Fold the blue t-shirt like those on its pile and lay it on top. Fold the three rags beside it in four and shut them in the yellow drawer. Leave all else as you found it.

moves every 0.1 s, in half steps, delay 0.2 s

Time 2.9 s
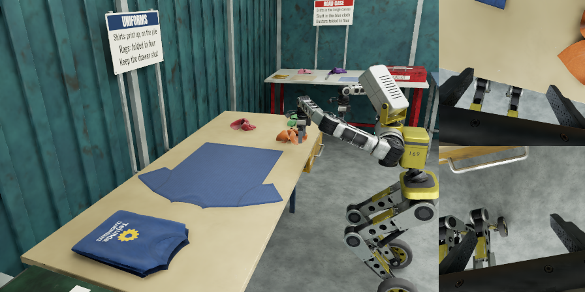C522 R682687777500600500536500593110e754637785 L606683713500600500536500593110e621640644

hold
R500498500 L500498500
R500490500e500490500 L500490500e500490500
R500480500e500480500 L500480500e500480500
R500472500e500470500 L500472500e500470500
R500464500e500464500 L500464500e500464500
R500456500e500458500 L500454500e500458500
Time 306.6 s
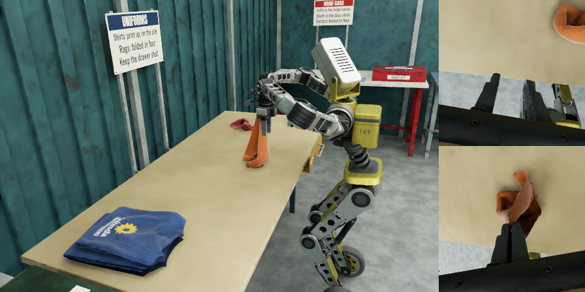C522 R547648699479591463536542583002e617605760 L545639623501600500550500587036e567598556

R516544535498498496500 L510500517500498500500
R516546537497498494500 L510500519500496500500
R516542541 L510500521
R518540540e530516523 L512500523502496500500
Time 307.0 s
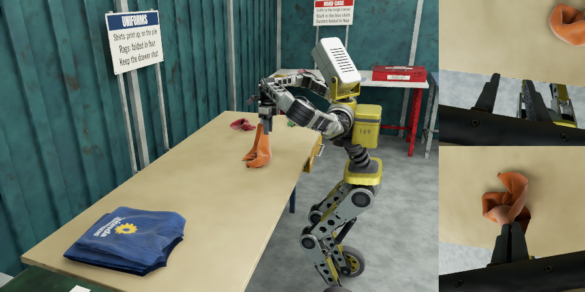C522 R550658707483591461537542583002e621611766 L547639626500600499548500588036e566596558

R520538542 L512500523502496500500
R518538542 L510500523500496500500
R518538542 L511500525500496500500
R518538542 L511500525500496500500
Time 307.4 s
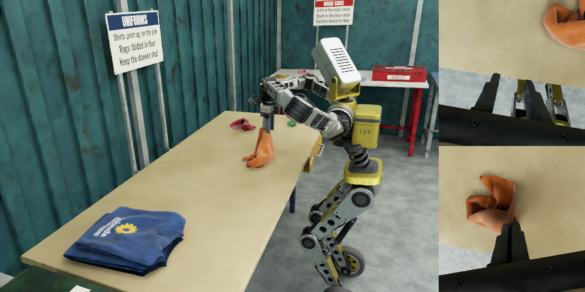C522 R554666716483591461537542583002e628615770 L550639631500600500546500589036e565593562

R518538542 L511500525500496500500e498480520
R518540542 L511500525500496500500
R518538542 L511500525
R518538540 L510500523500496500500
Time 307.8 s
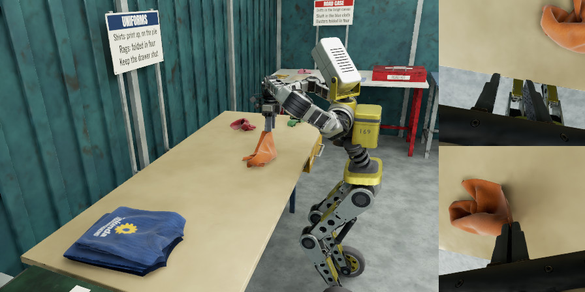C522 R558675725483591461537542583002e634620774 L552639637500600500543500590036e565589566

R518538540 L511500525500496500500
R518538542 L511500527500496500500
R518536544e529508509 L513500533
R518536542 L516500539
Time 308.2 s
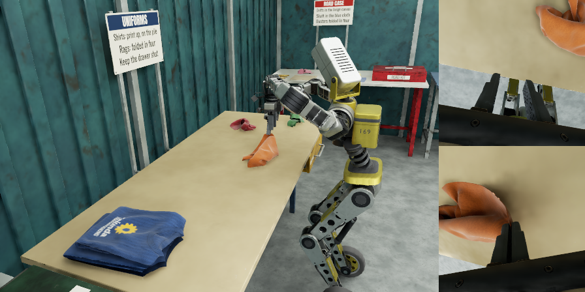C522 R562683734483591461537542583002e640625777 L554639642500600499541500591036e563587571

R516534543 L518500540
R518534542 L518500542e498478538
R518534542 L518500542e500478540
R518532540 L518500538
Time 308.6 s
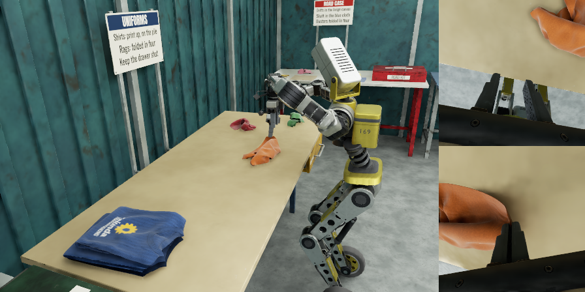C522 R566691743483591461537542583002e645627778 L558639651500600499540500592036e562583579

R511522525 L511500525
hold
hold
hold
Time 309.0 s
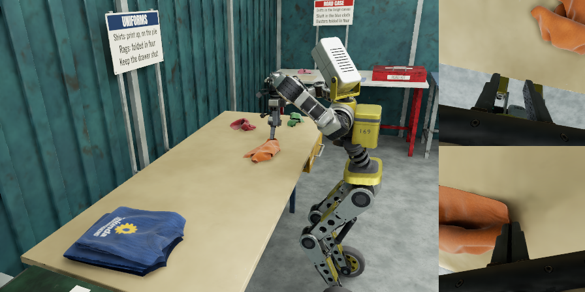C522 R569695749483591461537543583002e648629779 L561639657500600499540501592036e562580585

hold
hold
L488520519500500500509
L474542539500500500518
L469552547
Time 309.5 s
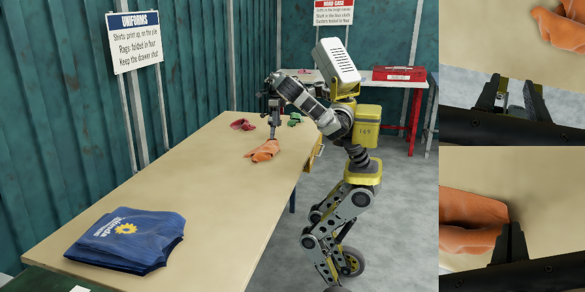C522 R569695748483591461537542583002e648629779 L560640658500600500540500592036e561581586

L468550545502500500526
L470550545e481514548
L468550545500500502511
L471550547
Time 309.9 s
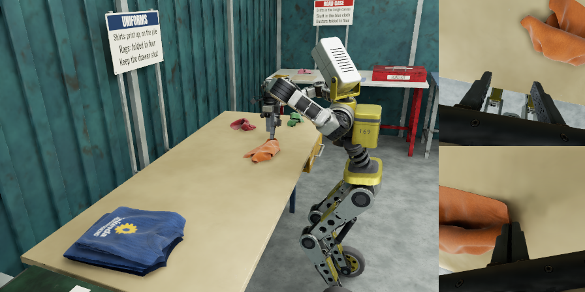C522 R568695748483591461537542583002e648629779 L553651668501600500540500592062e556584597

L470550545502500500509
L470550545502500500500
L470546541
L483530528
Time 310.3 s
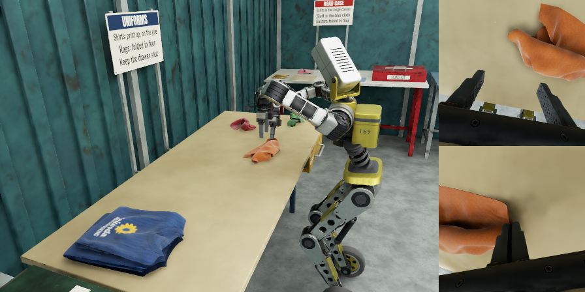C522 R568695748483591461537542583002e648629779 L546662678501600500540500592080e552590608

hold
hold
hold
hold
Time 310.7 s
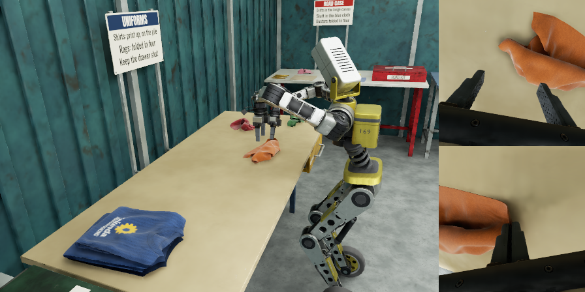C522 R569695748483591461537542583002e648629779 L544666681500600500540500592080e551592612

hold
L489518513500512500493
L479536528500526500486e491526531
L473544535500530500500e492530539
L473542533500530500492
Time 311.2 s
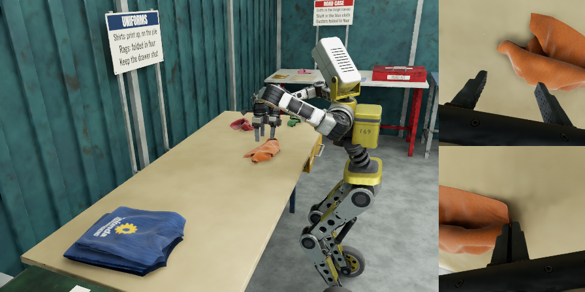C522 R569695748483591461537542583002e648629779 L542670684500600500549500587066e550595615

L475542531500530500500
L475542533500530500493
L473542535500528502500
L475542533500528502493
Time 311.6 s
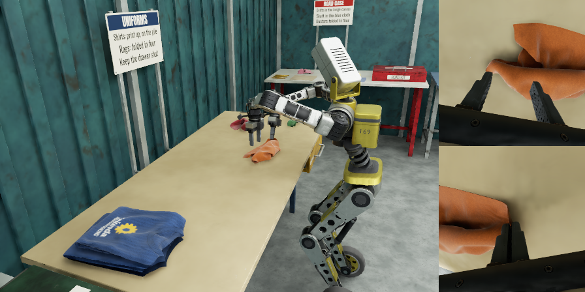C522 R568695748483591461537542583002e648629779 L537679691501600500567500574051e548604623

L475542533502530500500
L475542533502530500492
L473542533500530502500
L475538531500528502500
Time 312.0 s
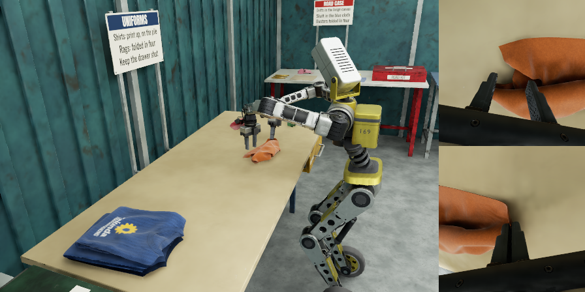C522 R568695748483591461537542583002e648629779 L531688699501600500581499558036e548613631

L486524519500516500500
hold
L500500500
hold
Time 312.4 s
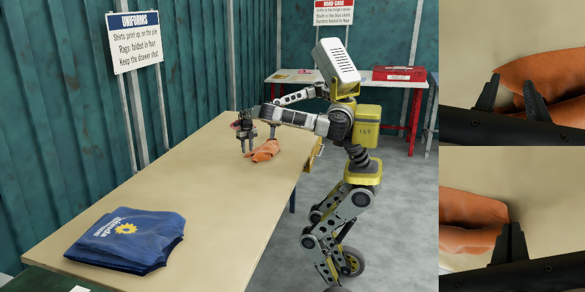C522 R568695748483591461537542583002e648629779 L528694703500600500588500547036e549620637

hold
hold
L498522500e502506504
L498540500
L500532500
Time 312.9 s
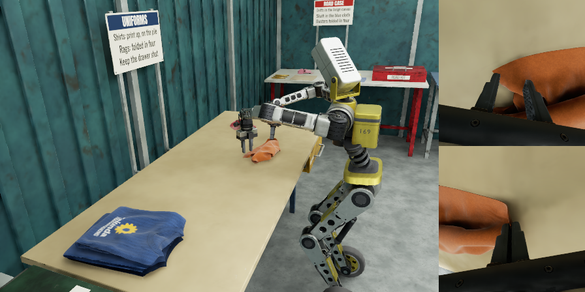C522 R569695748483591461537542583002e648629779 L528695703500600500588500547036e549620637

hold
hold
hold
hold
L500502500
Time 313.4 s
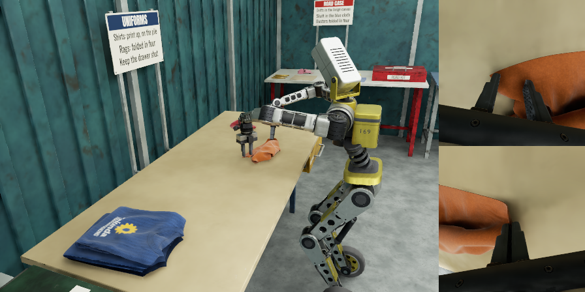C522 R569695748483591461537542583002e648629779 L528699703500600500588500547036e549622638

L500506500
L500508500
L500506500
L498506500
L498508500
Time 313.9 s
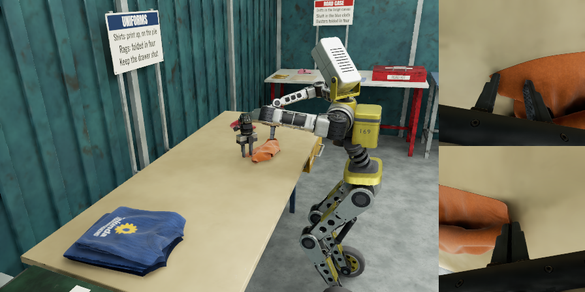C522 R569695748483591461537542583002e648629779 L528700703500600500588500547036e549623638

L500510500
hold
L500508500
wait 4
L500508500500500502496
hold
L502510502500500500492
